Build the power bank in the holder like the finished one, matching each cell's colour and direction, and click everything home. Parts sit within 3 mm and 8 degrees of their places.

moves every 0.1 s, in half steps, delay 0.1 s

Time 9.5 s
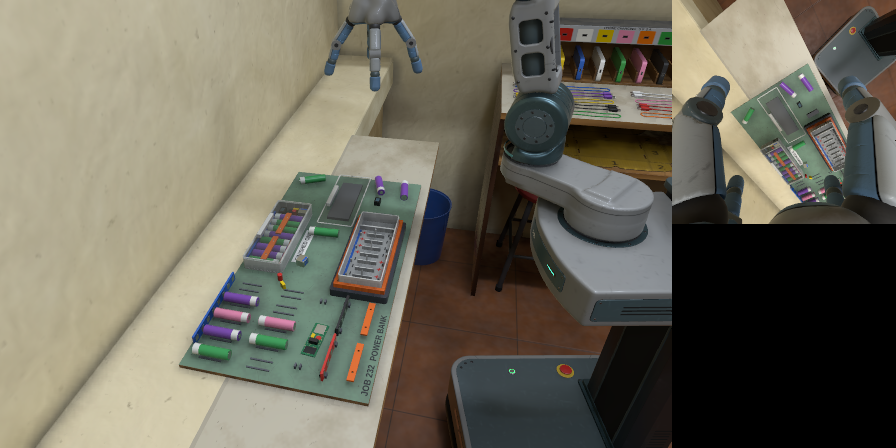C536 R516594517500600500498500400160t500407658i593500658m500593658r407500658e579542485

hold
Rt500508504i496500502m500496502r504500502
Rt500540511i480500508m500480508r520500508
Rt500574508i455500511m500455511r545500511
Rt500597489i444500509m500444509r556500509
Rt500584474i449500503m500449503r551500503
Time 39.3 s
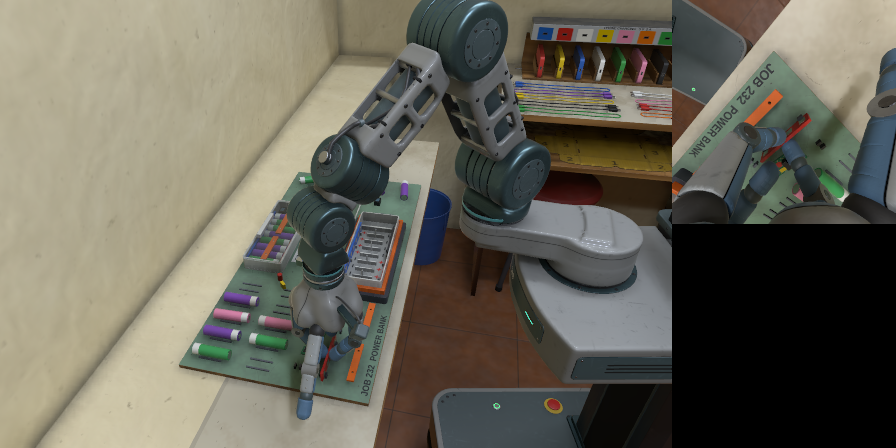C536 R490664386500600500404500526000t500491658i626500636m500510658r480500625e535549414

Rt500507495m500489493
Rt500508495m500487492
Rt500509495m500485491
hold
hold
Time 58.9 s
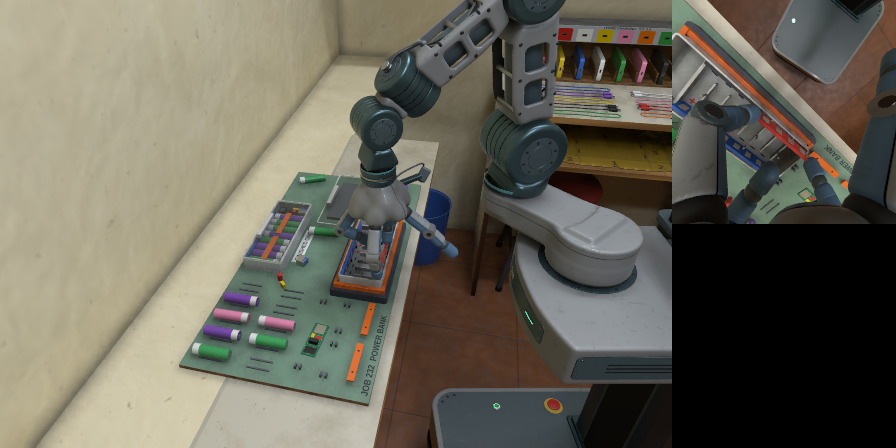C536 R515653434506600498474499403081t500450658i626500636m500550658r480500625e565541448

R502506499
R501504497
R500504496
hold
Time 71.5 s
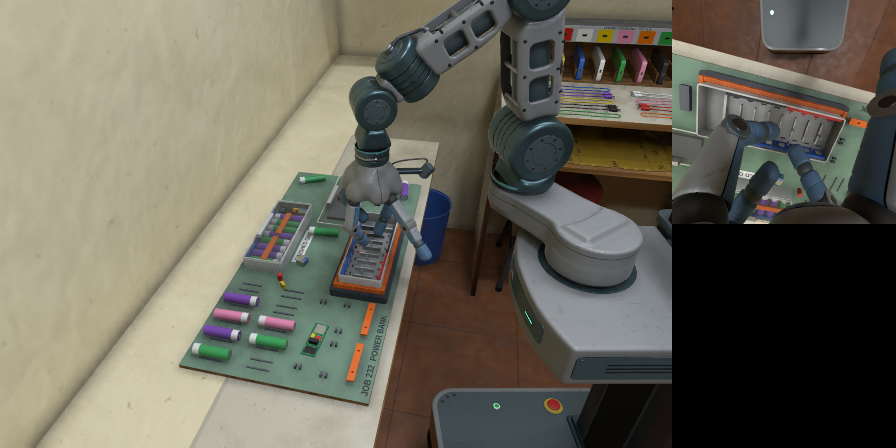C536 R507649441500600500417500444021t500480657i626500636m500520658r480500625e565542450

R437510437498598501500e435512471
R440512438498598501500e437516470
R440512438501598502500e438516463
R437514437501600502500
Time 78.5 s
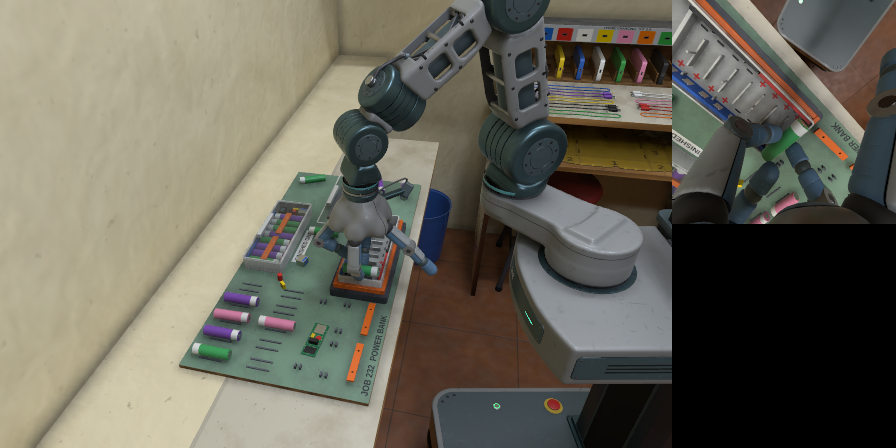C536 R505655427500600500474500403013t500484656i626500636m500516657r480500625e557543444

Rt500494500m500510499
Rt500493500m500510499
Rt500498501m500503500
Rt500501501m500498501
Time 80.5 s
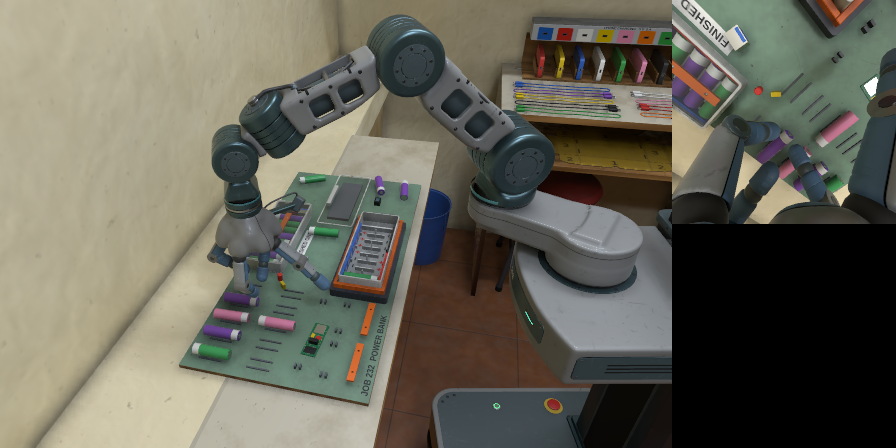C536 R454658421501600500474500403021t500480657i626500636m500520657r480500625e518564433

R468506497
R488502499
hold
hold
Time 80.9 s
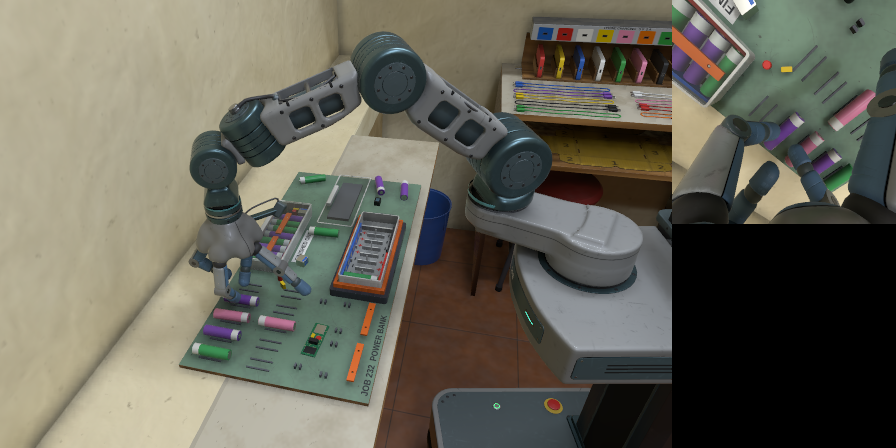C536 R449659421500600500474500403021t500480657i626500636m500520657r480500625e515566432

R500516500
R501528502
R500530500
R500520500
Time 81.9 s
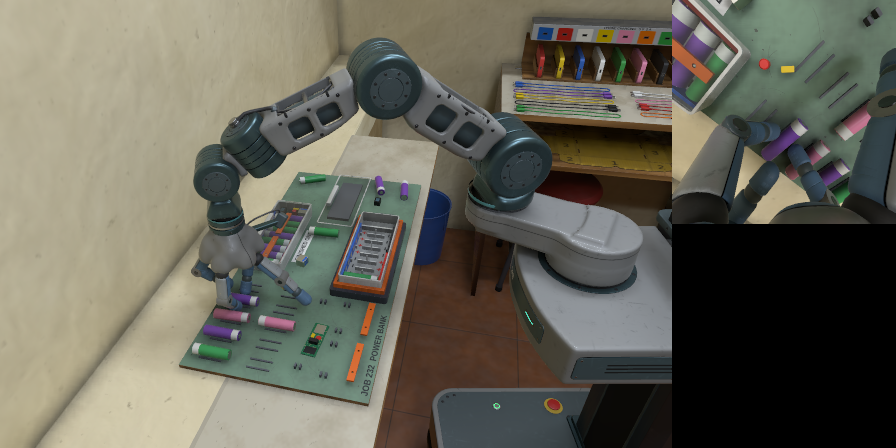C536 R449665421500600500474500403021t500480657i626500636m500520657r480500625e513568432

Rm500496500
Rt500502500
Rt500503500m500496499
Rm500495499
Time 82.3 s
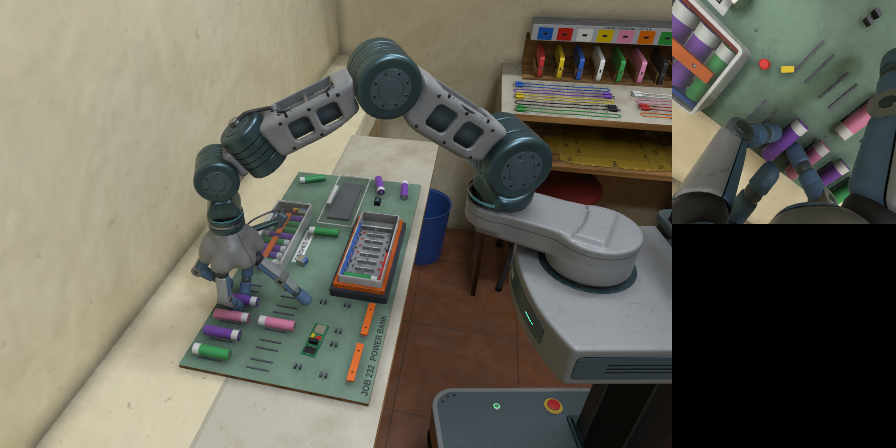C536 R449665421500600500474500403015t500483658i626500636m500517658r480500625e513568432

Rt500504499m500493498
Rt500504498m500493498
Rt500504496m500492496
hold
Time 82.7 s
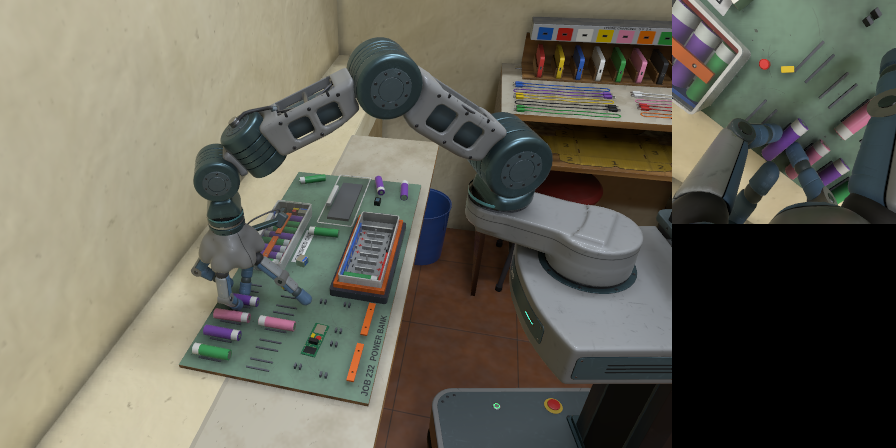C536 R449665421500600500474500403014t500484658i626500636m500517659r480500625e513568432

hold
R503478501
R510456502
R534442506
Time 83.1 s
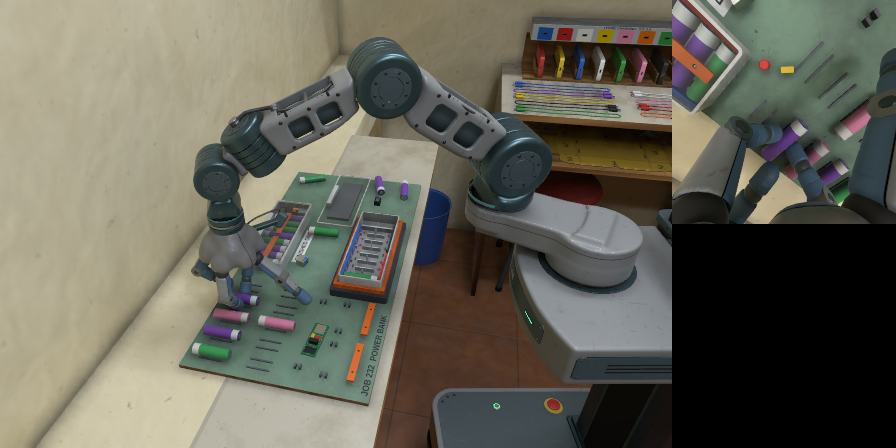C536 R450662421500600500474500403013t500484656i626500636m500516658r480500625e515566432

R561442511
R583450516
R598464520e584450533
R607476520
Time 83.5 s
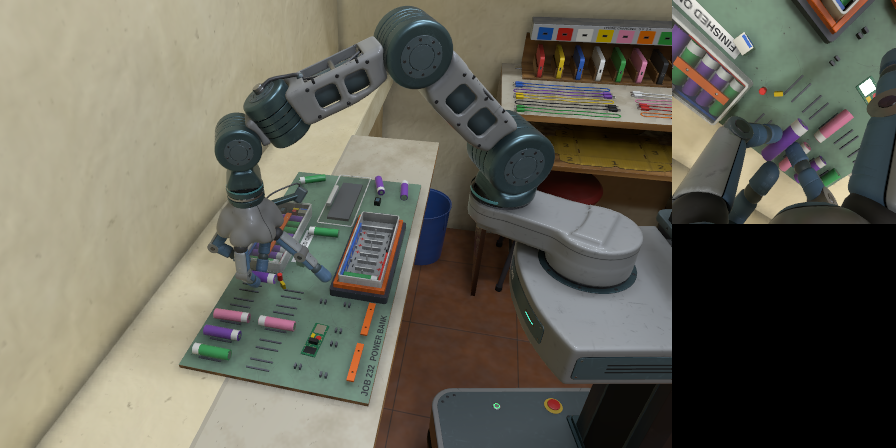C536 R463651424499600500474500403013t500484656i626500636m500516658r480500625e531554437

R610484521
R609492519
R609500519
R604506519
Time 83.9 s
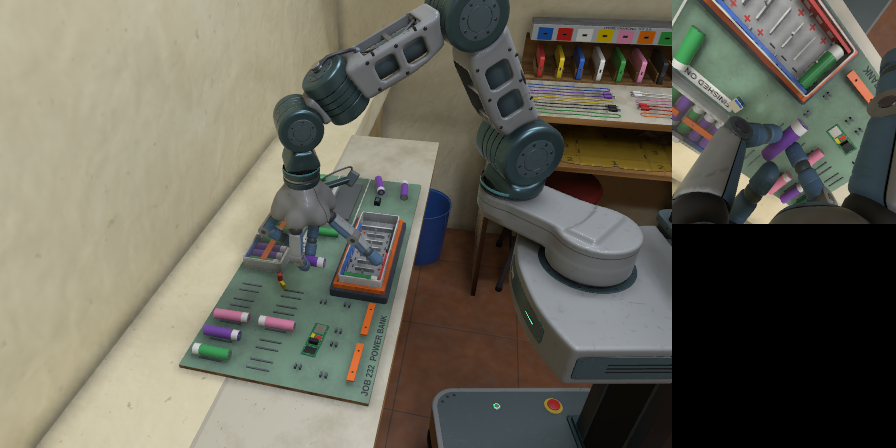C536 R486648429499600500474500403013t500484656i626500636m500516658r480500625e550546444

R594512517
R570520513
R549524510
R524516504
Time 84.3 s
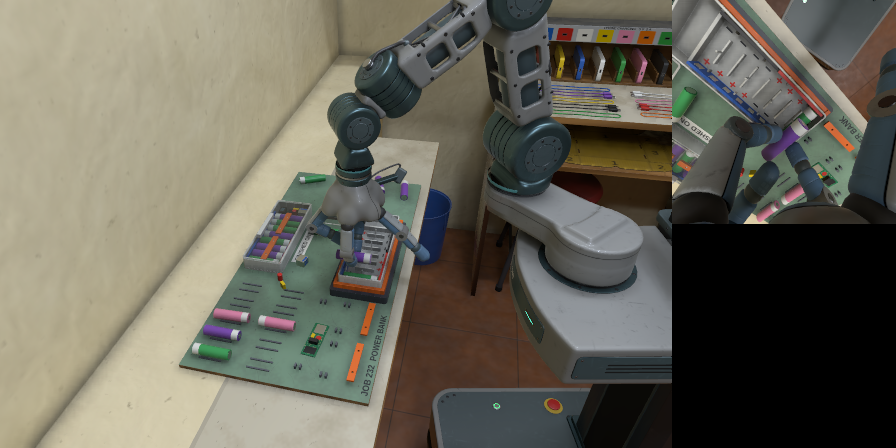C536 R504652432499600500474500403013t500484656i626500636m500516658r480500625e561543447

R507506501
hold
hold
R500506500
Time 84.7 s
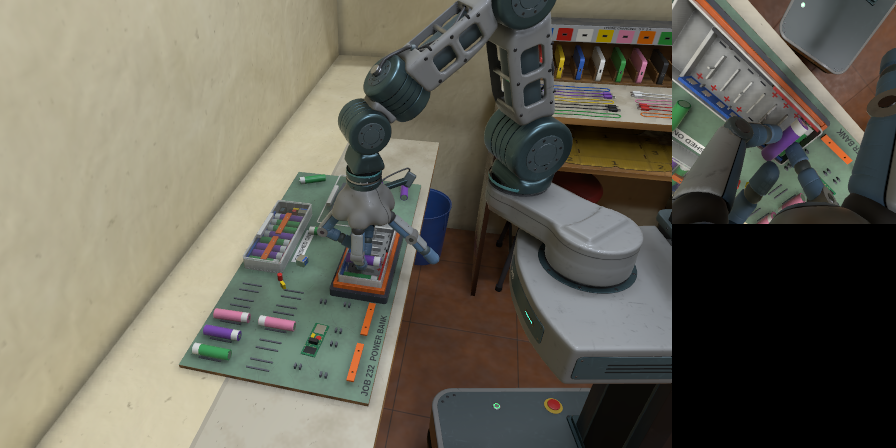C536 R506653433500600500474500403013t500484656i626500636m500516658r480500625e561543447

R500512500
R500512500
R500508500
R500504500
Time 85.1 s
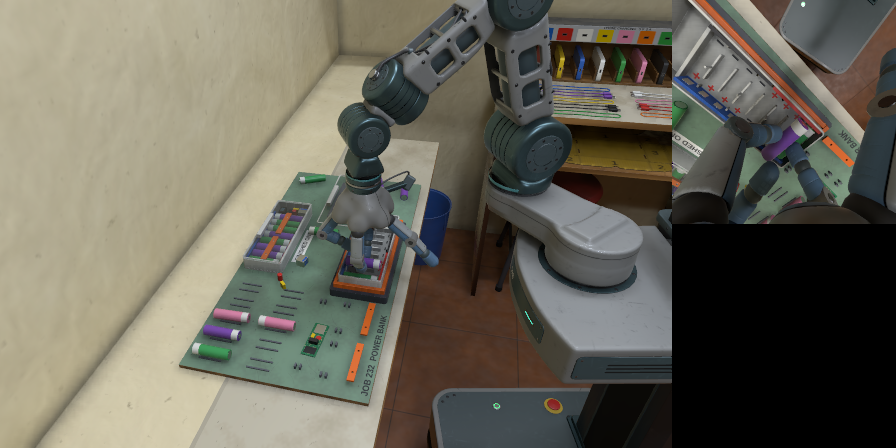C536 R506655433500600500474500403013t500484656i626500636m500516658r480500625e559543447

hold
hold
Rt500497500m500503500
Rt500495500m500505500
Rt500494500m500506500
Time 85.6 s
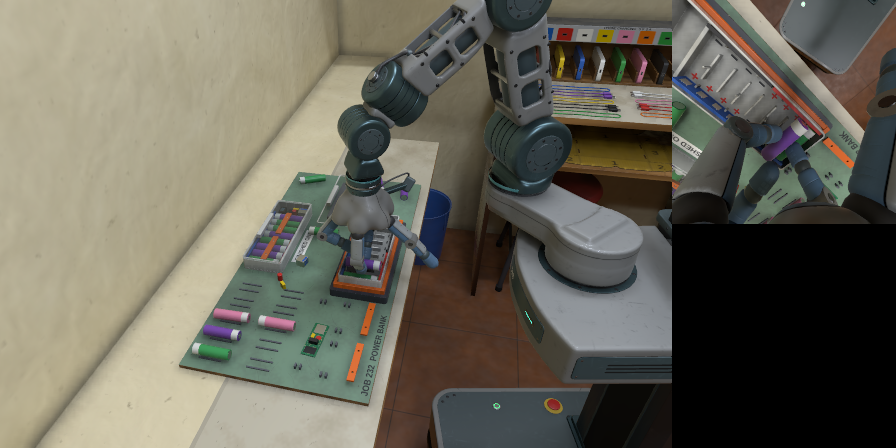C536 R506656433500600500474500403016t500482656i626500636m500517658r480500625e559543447

Rt500497500m500503500
Rt500500501
Rt500502501m500499500
hold
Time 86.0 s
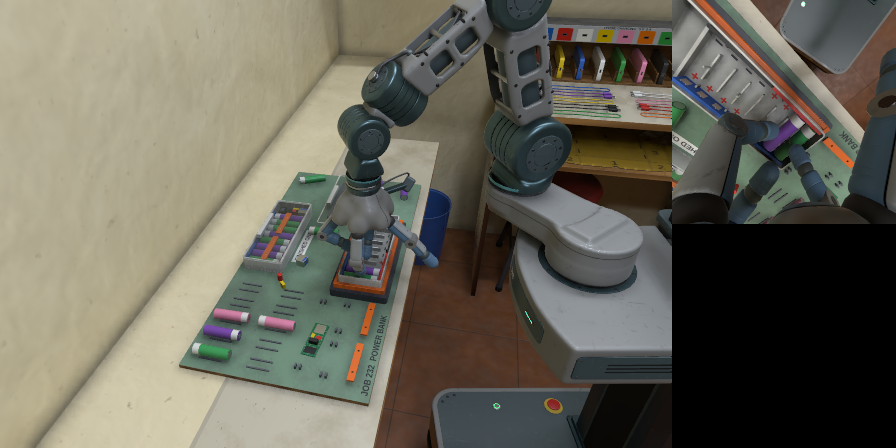C536 R506656433500600500474500403023t500479657i626500636m500521658r480500625e559543447

hold
hold
hold
hold
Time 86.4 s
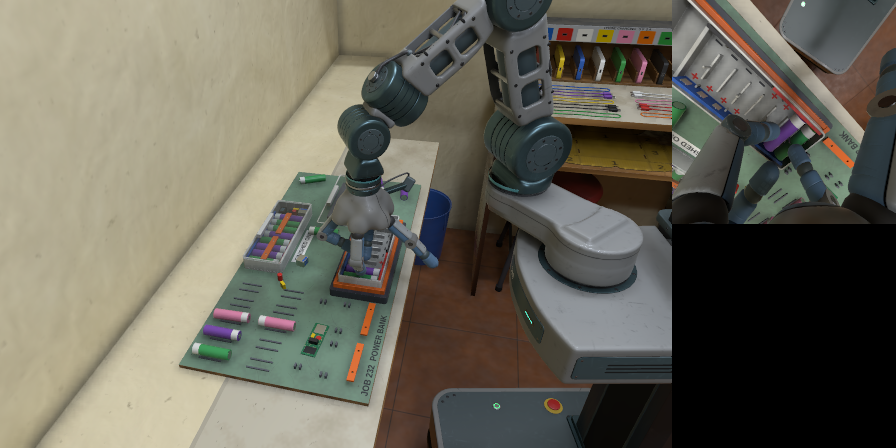C536 R506656433500600500474500403021t500480657i626500636m500520658r480500625e559543447

hold
R491484495
R474470488
R445476473
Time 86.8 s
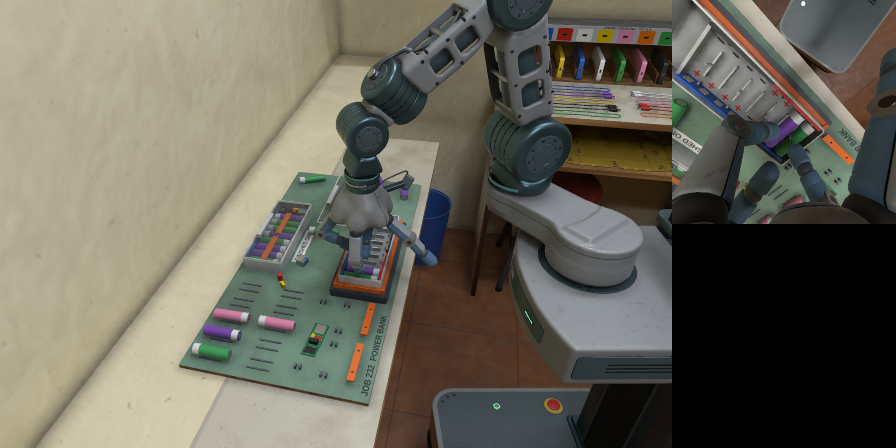C536 R504652431500600500474500403021t500480657i626500636m500520658r480500625e559543447

R416492458
R399506450
R396510448
R396512448
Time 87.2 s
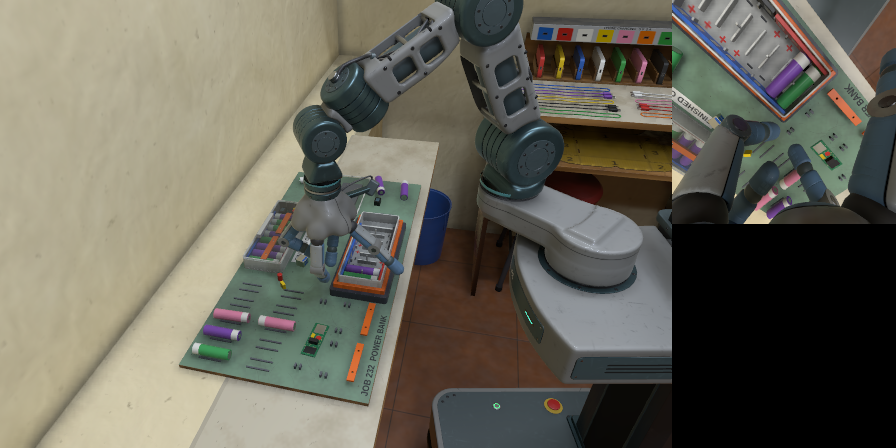C536 R484652421501600500474500403021t500480657i626500636m500520658r480500625e542548439

R395516446
R394518448e413554457
R394518448
R399518450
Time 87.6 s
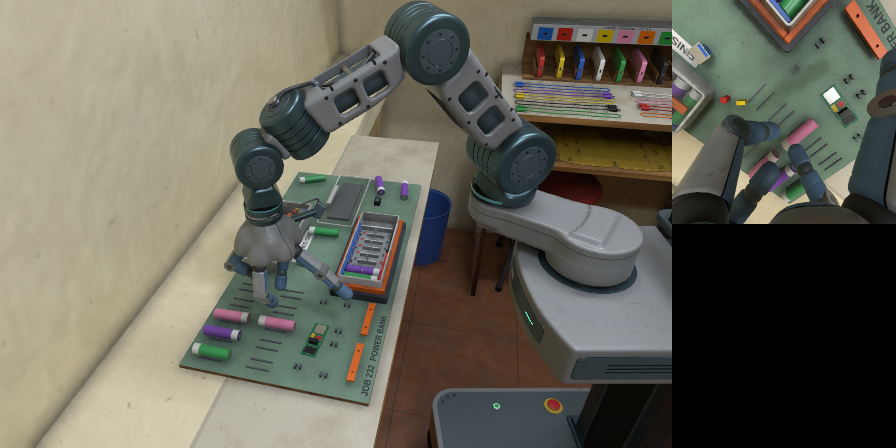C536 R462656410501600500474500403021t500480657i626500636m500520658r480500625e523559429

R406518451
R422516462
R442510472
R469506486
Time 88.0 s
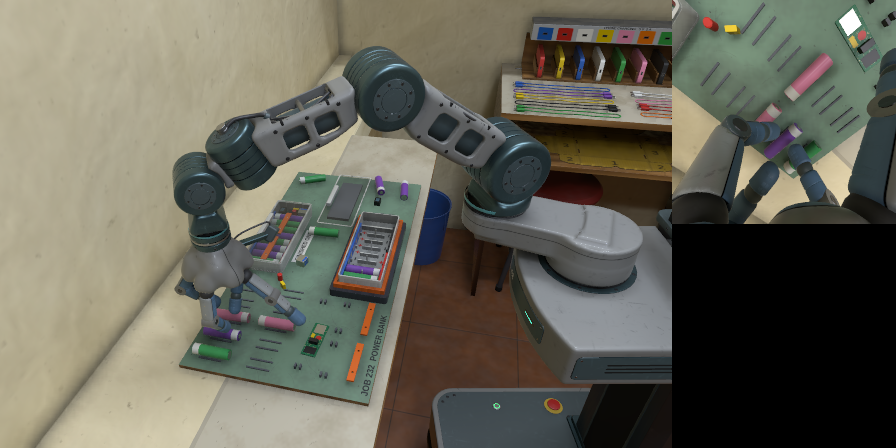C536 R445659401501600500474500403021t500480657i626500636m500520658r480500625e510570420

hold
hold
R500498500
R499502498
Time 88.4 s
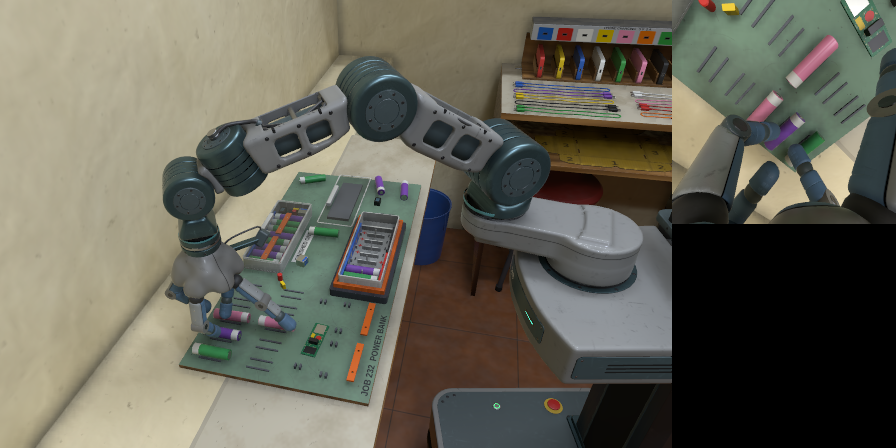C536 R444659401500600500474500403021t500480657i626500636m500520658r480500625e510571419

R500514500
R501528502
R500528500
R500522500
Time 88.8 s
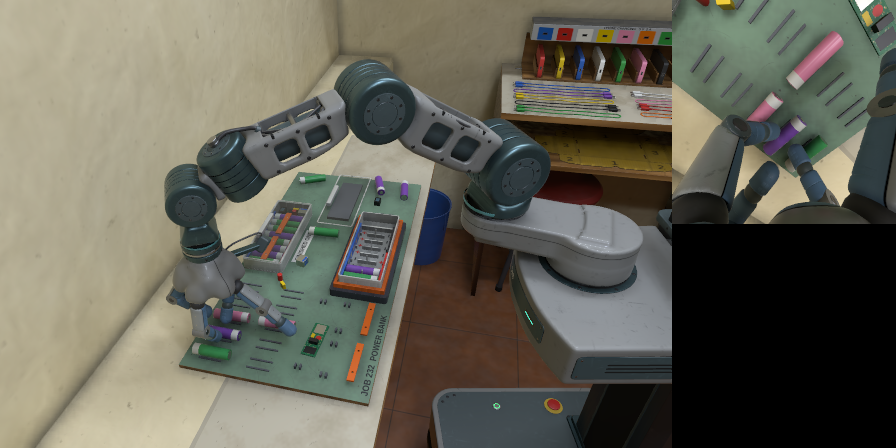C536 R444664401500600500474500403021t500480657i626500636m500520658r480500625e509573419

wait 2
R500500500
hold
Rt500504500m500496500
hold
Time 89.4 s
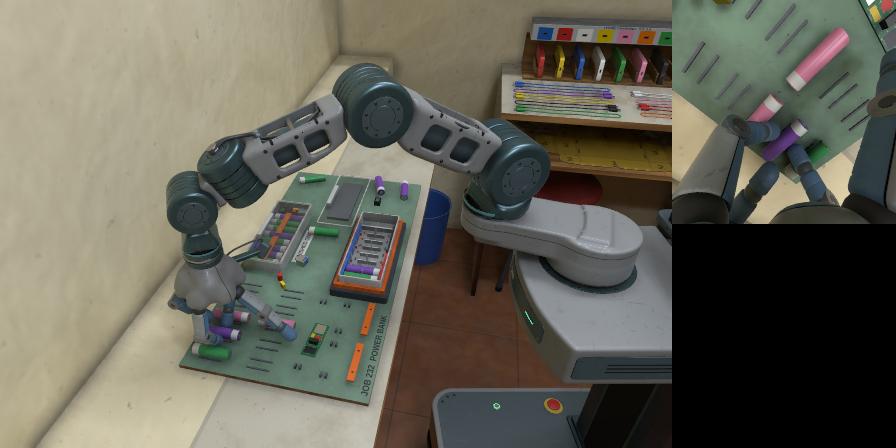C536 R444665401500600500474500403021t500480657i626500636m500520658r480500625e508573419

hold
Rt500502500m500497499
Rt500503500m500495498
Rm500494497
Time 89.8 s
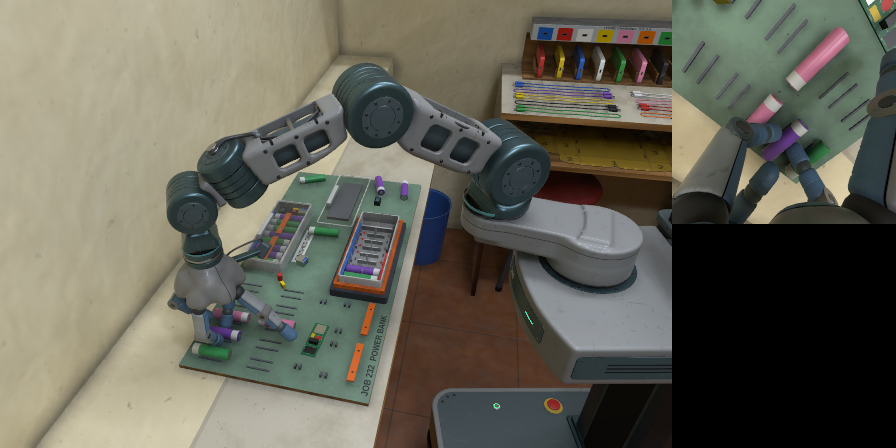C536 R444665401500600500474500403015t500483658i626500636m500518658r480500625e508573419

Rt500504499m500493497
Rt500504498m500492496
Rt500505496m500491496
Rt500505495
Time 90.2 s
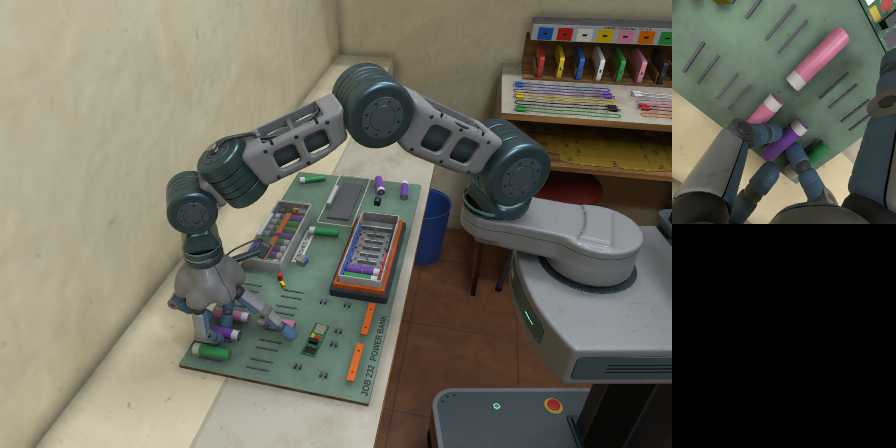C536 R444665401500600500474500403014t500484658i626500636m500517658r480500625e508573419

hold
hold
R504478503
R510456506
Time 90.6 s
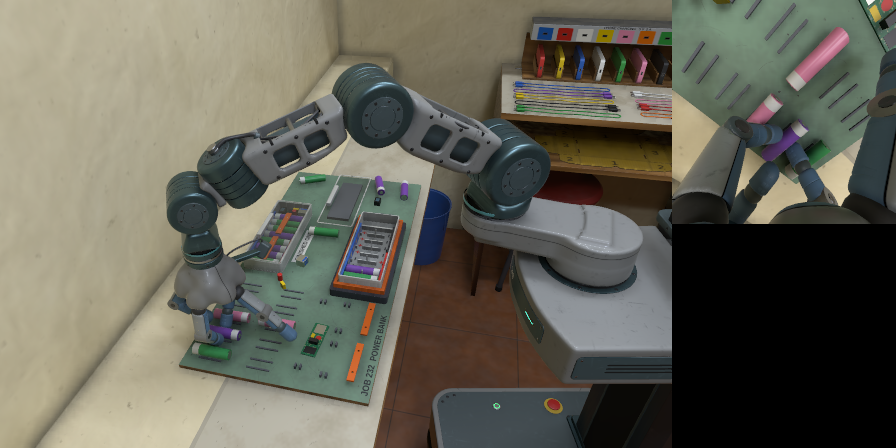C536 R444665401500600500474500403013t500484656i626500636m500517658r480500625e509572419

R536446520
R563450534
R582458547
R591470552
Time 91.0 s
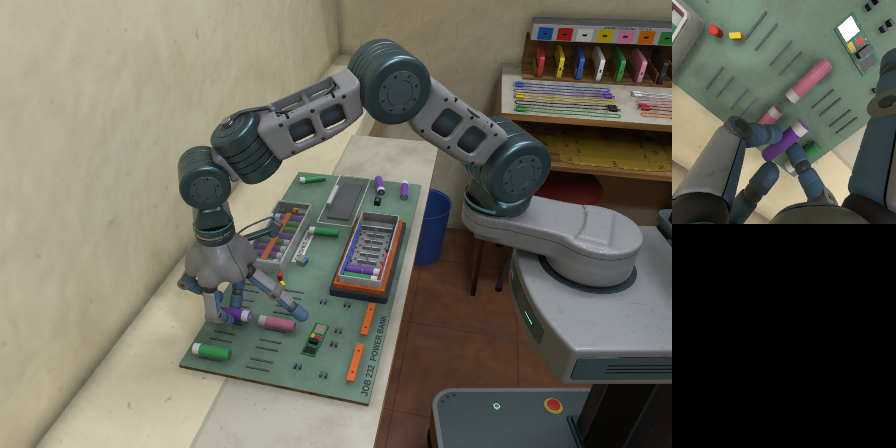C536 R453654406499600500474500403013t500484656i626500636m500517658r480500625e520561426

R596480554
R600484557e582458552
R600488557
R600494557
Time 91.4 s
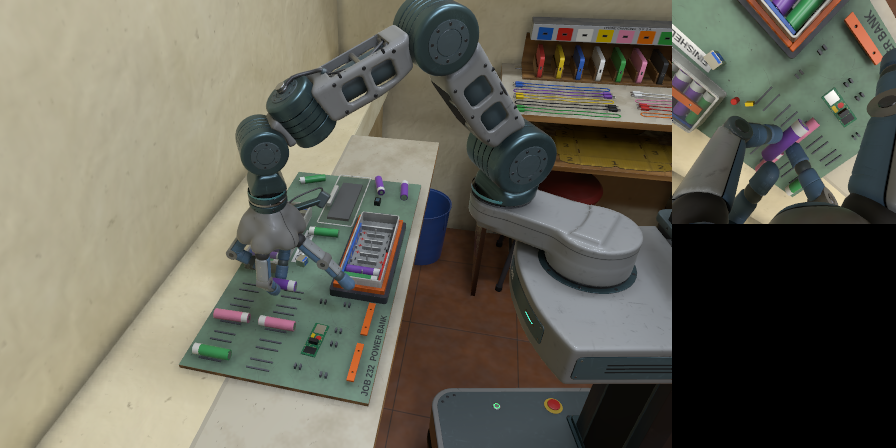C536 R474650418499600500474500403013t500484656i626500636m500517658r480500625e538550437

R599498555
R599502555
R594504553
R585510548
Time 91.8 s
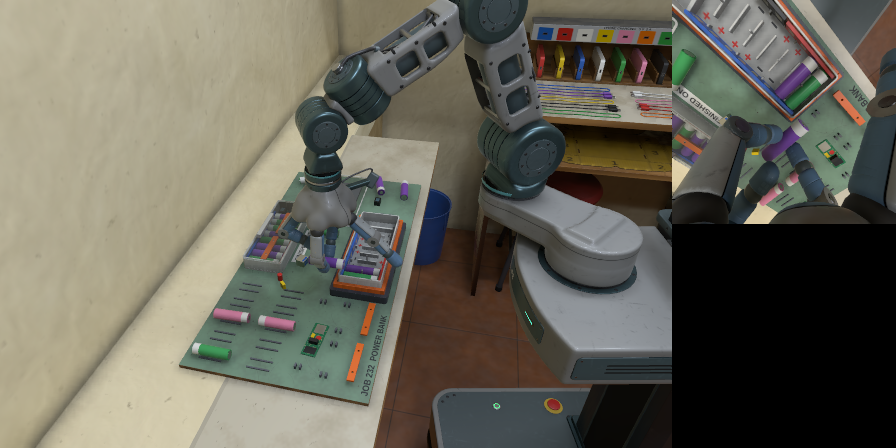C536 R495650430499600500474500403013t500484656i626500636m500517658r480500625e556544446

R567516539
R548518526
R524512513
hold
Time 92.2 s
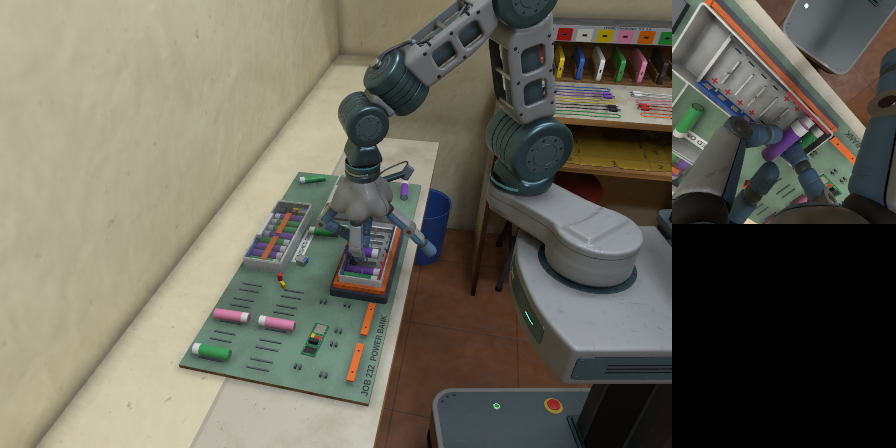C536 R507653438499600500474500403013t500484656i626500636m500517658r480500625e563543449

hold
hold
hold
R500506500
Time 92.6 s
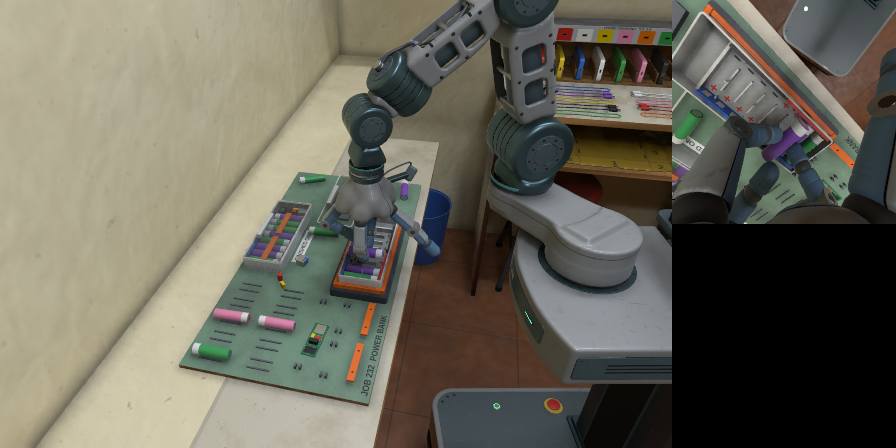C536 R508653438500600500474500403013t500484656i626500636m500517658r480500625e563543449

R501512502
R501512502
R500508500
R500504500
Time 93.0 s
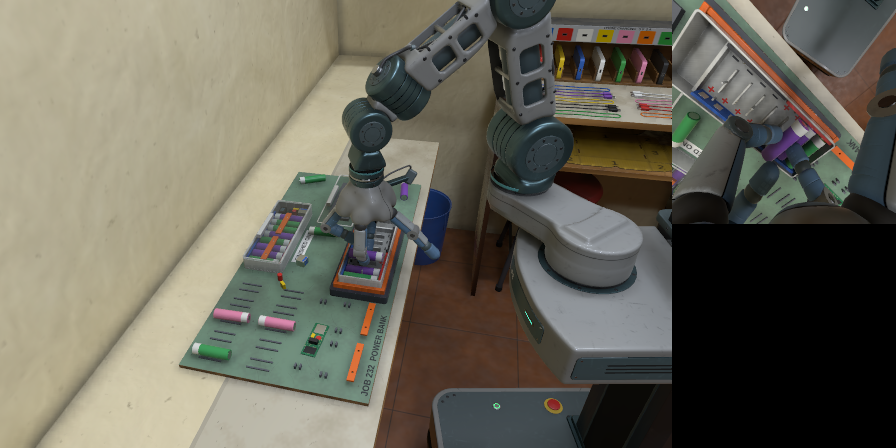C536 R508656438500600500474500403013t500484656i626500636m500517658r480500625e561543449

hold
hold
Rt500497500m500503500
Rt500495500m500505500
Rt500494500m500506500
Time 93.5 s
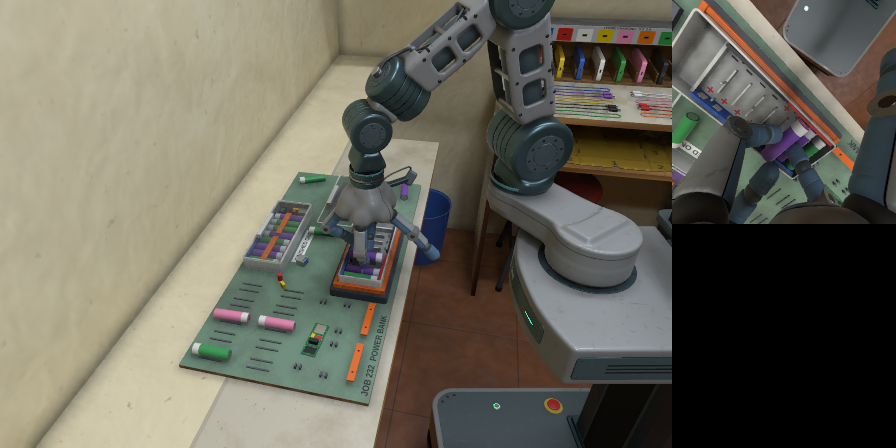C536 R508656438500600500474500403016t500483656i626500636m500518658r480500625e561543449

Rt500497501m500503500
Rt500500501m500500499
Rm500498500
Rt500501501
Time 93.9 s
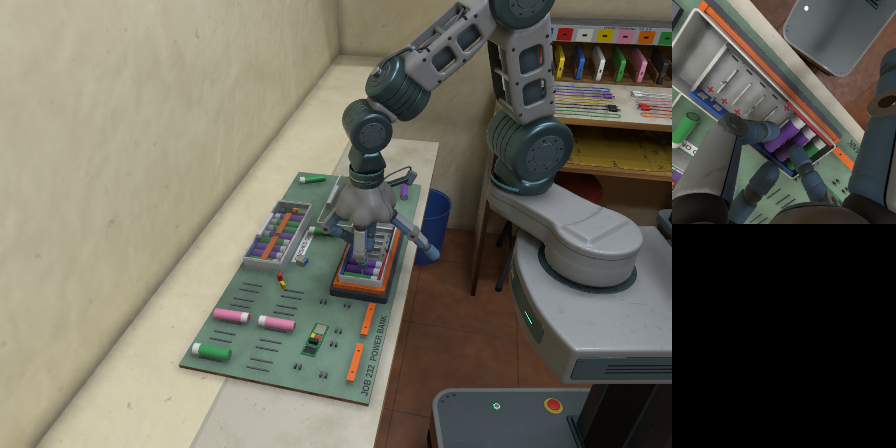C536 R508656438500600500474500403022t500480657i626500636m500520657r480500625e561543449

Rm500499500
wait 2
R498482510500508500500
R493466523500522500500
R484472554500548500500
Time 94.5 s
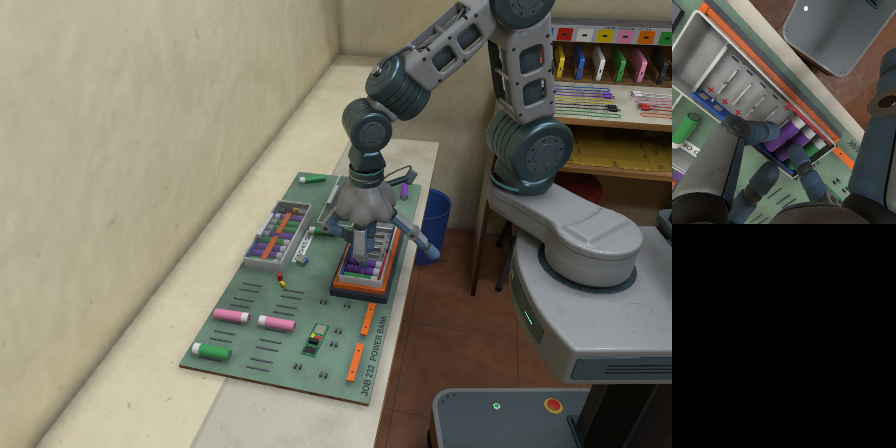C536 R507653440500600500470500405021t500480657i626500636m500520657r480500625e564543450

R474486585500574500500
R465498605500588500500
R465504609500594500500
R465508609500596500500e466518540
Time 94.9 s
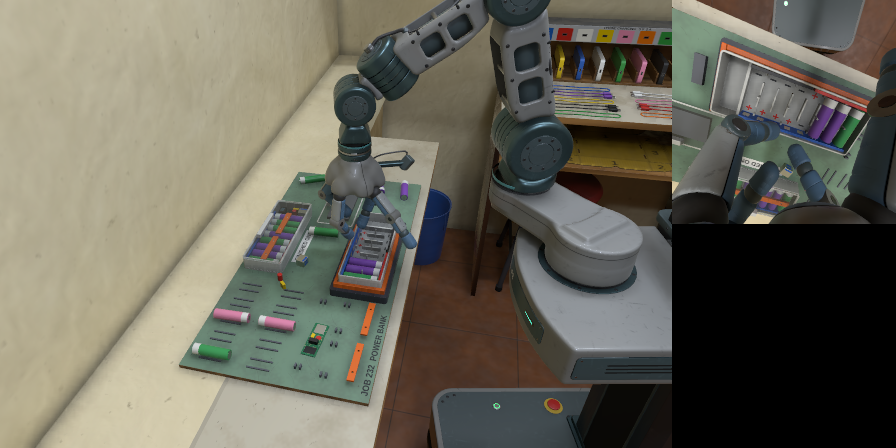C536 R501650458500600500424500435021t500480657i626500636m500520657r480500625e559544456

R466508611500596500500
R467510613500596500500
R465514609503596501500
R465514607503596501500
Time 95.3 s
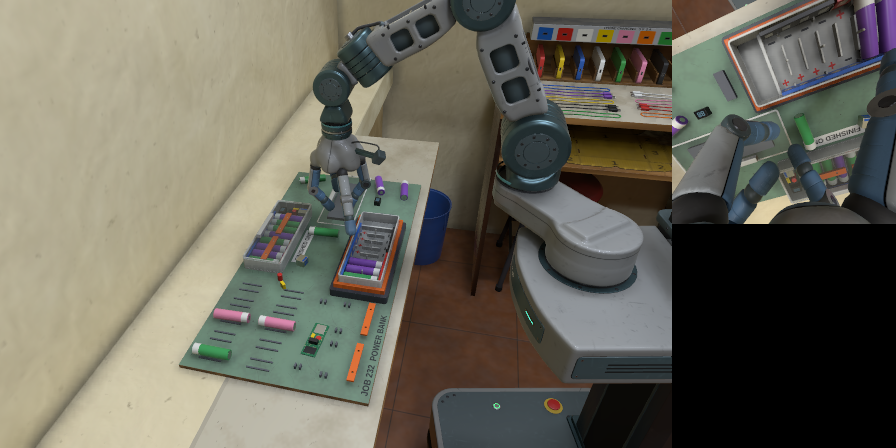C536 R494653482501600499400501501021t500480657i626500636m500520657r480500625e550549465

R465514609501596502500
R465514609501594502500
R465516607503594501500
R466516602503592501500
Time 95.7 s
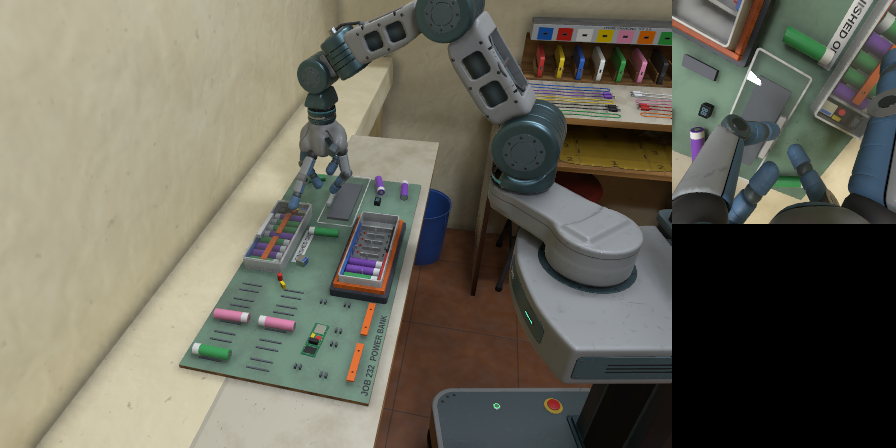C536 R486656505500600499425501567021t500480657i626500636m500520657r480500625e540558476

R468516597501586502500
R476512580501570502500
R481510558503550501500
R487504528503526501500
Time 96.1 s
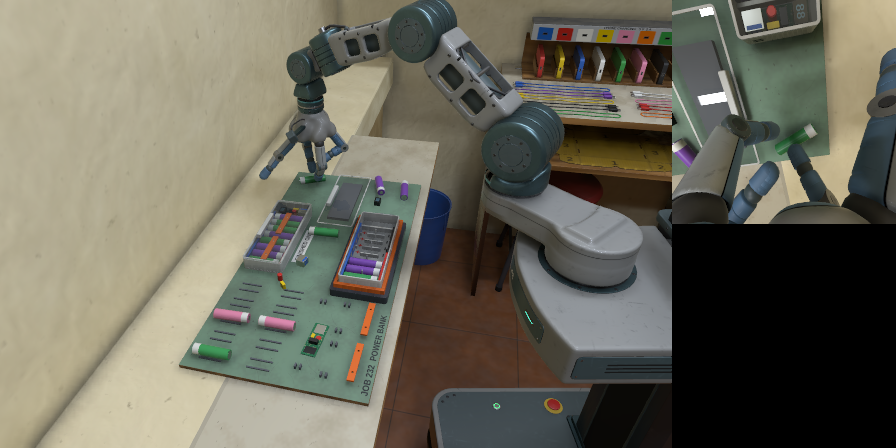C536 R480659524500600499475501597021t500480657i626500636m500520657r480500625e533569484

hold
hold
R500500500500500500500
hold
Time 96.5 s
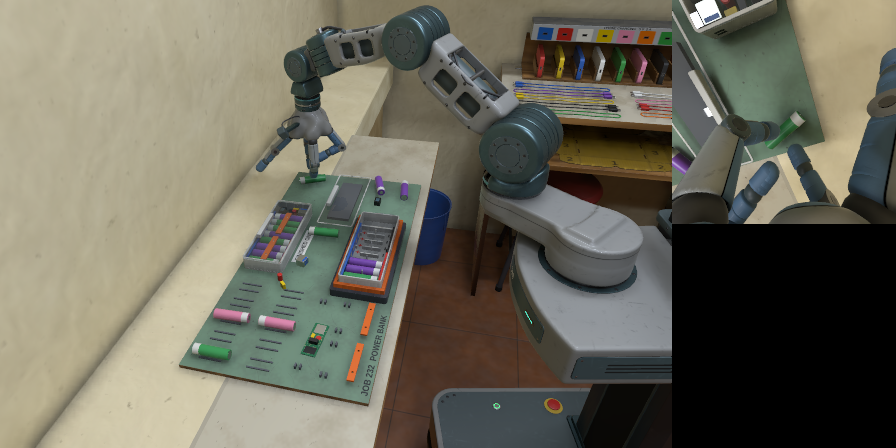C536 R479659527500600500482500598021t500480657i626500636m500520657r480500625e532570484

R500500500
R501502497
R499516498
R498528501
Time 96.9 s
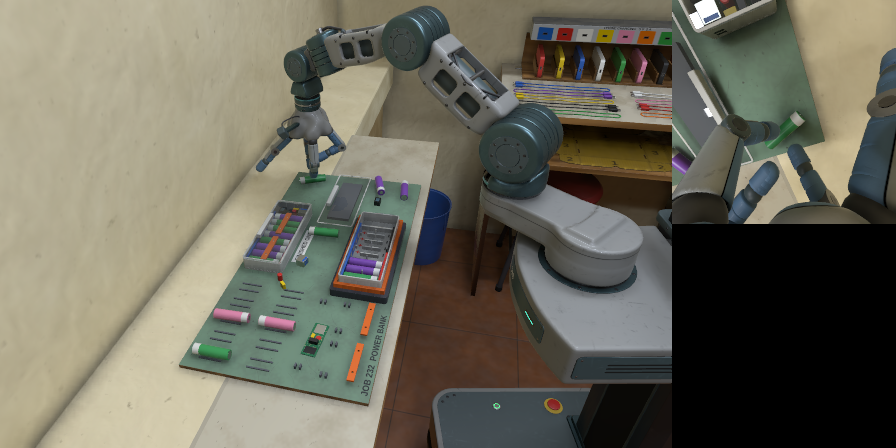C536 R479660527500600500482500598021t500480657i626500636m500520657r480500625e532571485

R500528500500502500500
R499520498
R499510498
hold
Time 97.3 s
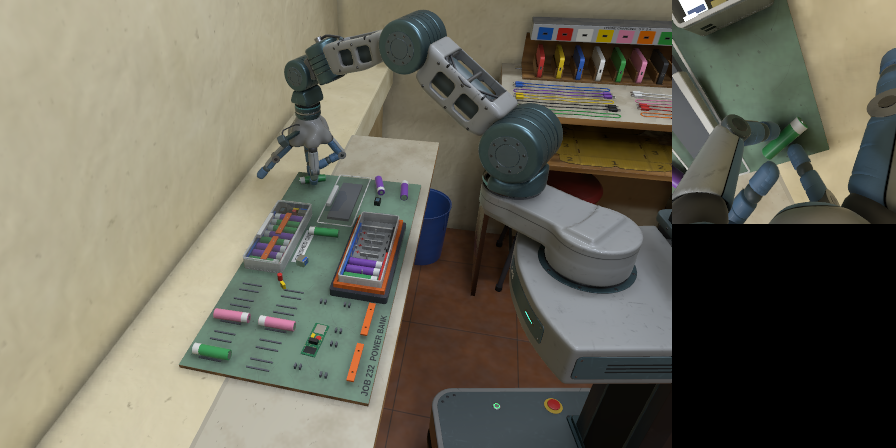C536 R479665526500600500483500599021t500480657i626500636m500520657r480500625e531572485

hold
Rt500504500m500496500
hold
hold
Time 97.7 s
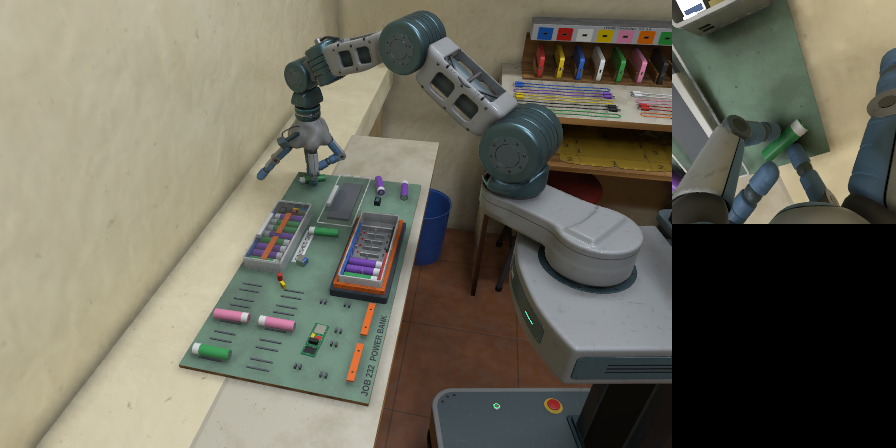C536 R479665526500600500483500599016t500482657i626500636m500518658r480500625e531572485

Rt500502500
Rt500503500m500497500
Rt500504499m500495499
Rt500505499m500494498
Rt500505498m500493497
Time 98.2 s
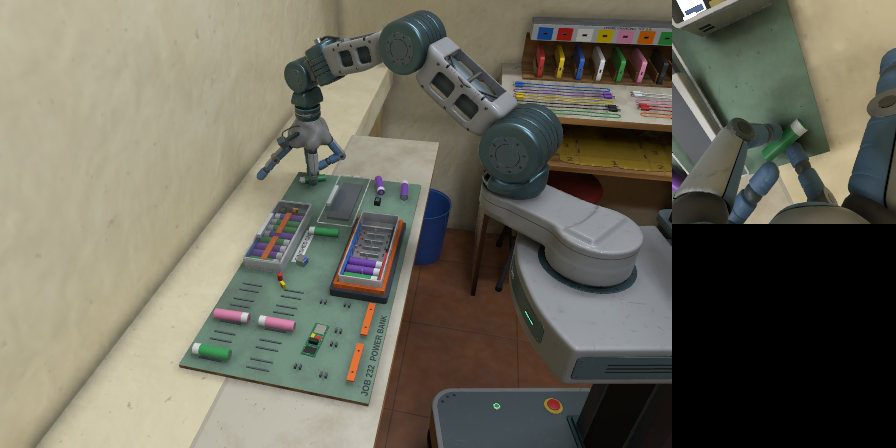C536 R479665526500600500483500599014t500484658i626500636m500517659r480500625e531572485

R500502500m500492496
Rt500505497m500491495
hold
hold
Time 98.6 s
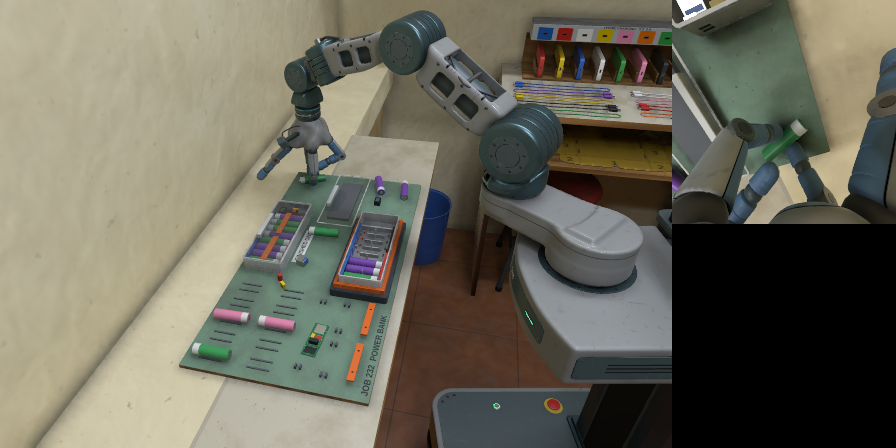C536 R479665526500600500483500599013t500484658i626500636m500516658r480500625e531572485

R503476496500496500500
R505452487500488500500e520474491
R515440457500462500500
R526444428500434500500
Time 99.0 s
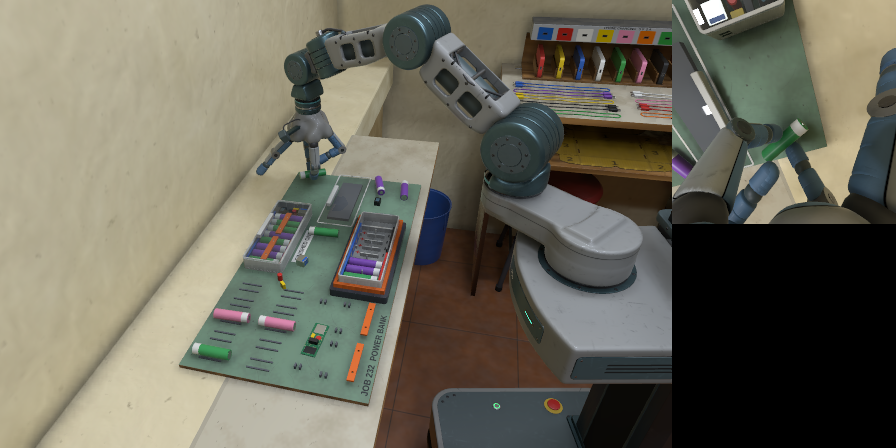C536 R481657523500600500470500595013t500484658i626500636m500516658r480500625e535566483

R531454406500414500500
R536466394500404500500
R539476391499400498500
R538482389499398498500
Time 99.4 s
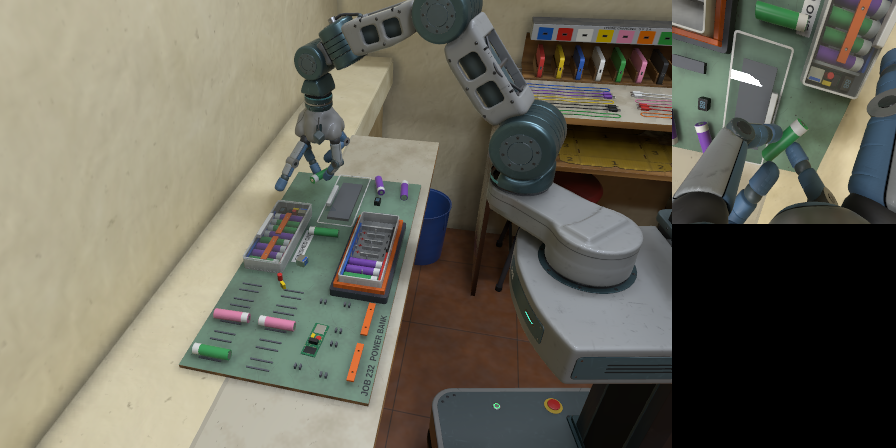C536 R488649501499600501417499555013t500484658i626500636m500516658r480500625e546553471

R536488390499398498500
R537492392499398498500
R537494392499400498500e547478464
R537498392499400498500e545484468
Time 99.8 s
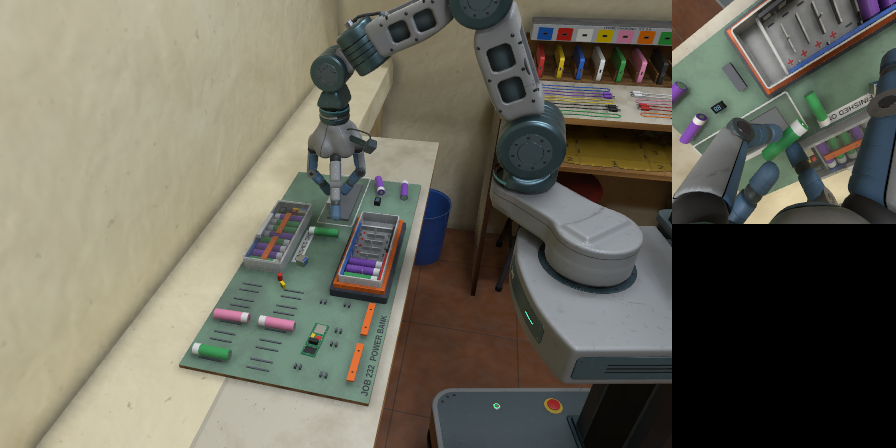C536 R496647478499600501401499483013t500484658i626500636m500516658r480500625e557546461

R539502391499400498500
R537506392499400498500
R536510394499404498500
R533516402499410498500
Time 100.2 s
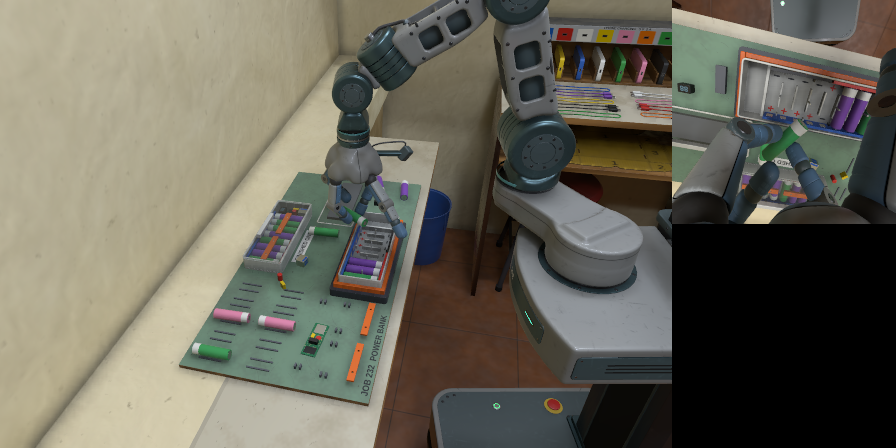C536 R505649455499600501439500421013t500484658i626500636m500516658r480500625e565543454

R526522424499428498500
R517524448497452499500
R510516473497476499500
hold
